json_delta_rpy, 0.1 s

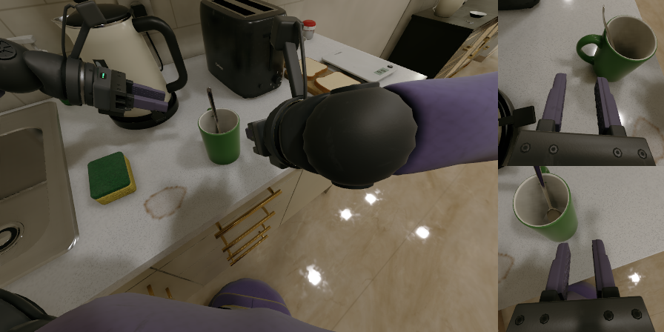R 341 27 124, 67 39 -63, 50 -87 0, 22. L 399 227 120, 45 -74 -50, -85 -53 2, 29. Camera 124 13 323, 59 9 -80, 15 -99 0

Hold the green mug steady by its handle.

{"done": true}
